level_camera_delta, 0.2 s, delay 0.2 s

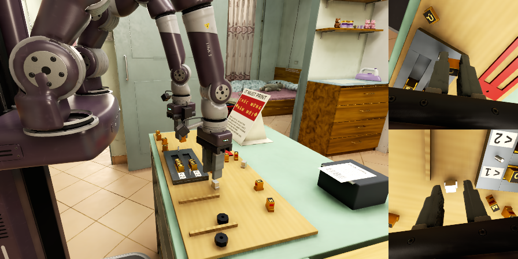R 50 308 545, -1 100 0, -54 0 84, 32. L -48 288 778, -2 100 2, 81 0 59, 17. Base. Camera 375, 0 32 95, 100 0 0

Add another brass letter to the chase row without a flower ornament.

R503503493500509499500 L528505412498538500483 B500500500
